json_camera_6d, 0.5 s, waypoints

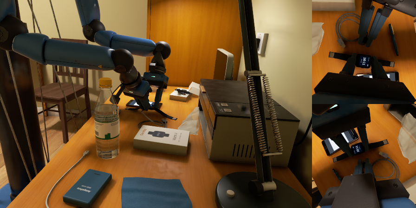R -42 6 851, 29 62 73, 83 23 -52, 10. L -24 -1 906, -21 98 -5, -90 -17 39, 45. Base. Camera 351, 4 -94 -34
{"right": {"position": [-0.042, 0.006, 0.851], "rotation": [0.485, -0.752, 0.447, 0.826, 0.226, -0.516], "gripper": 0.010}, "left": {"position": [-0.024, -0.001, 0.906], "rotation": [-0.373, -0.131, -0.919, -0.904, -0.173, 0.391], "gripper": 0.045}, "base": [0.000, 0.000, 0.000]}

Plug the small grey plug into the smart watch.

{"right": {"position": [-0.041, 0.009, 0.873], "rotation": [0.370, -0.776, 0.510, 0.905, 0.178, -0.386], "gripper": 0.000}, "left": {"position": [-0.024, -0.001, 0.906], "rotation": [-0.373, -0.132, -0.919, -0.904, -0.173, 0.391], "gripper": 0.035}, "base": [0.000, 0.000, 0.000]}
